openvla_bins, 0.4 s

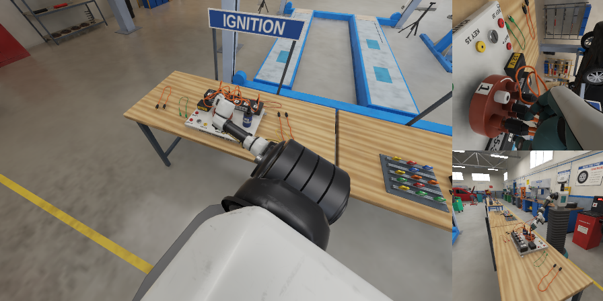R 0 -255 879, 47 -13 87, -79 -50 35, 17, tips 14 25 124, 15 69 125, 7 44 68, -10 41 62, -22 40 55. Base. Head -52 55. Camera 736, 0 -57 -82

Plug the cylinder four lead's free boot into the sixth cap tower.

128 128 128 128 128 128 33 128 131 128 127 125 128 128 128 132 128 128 129 128 128 130 128 128 128 128 128
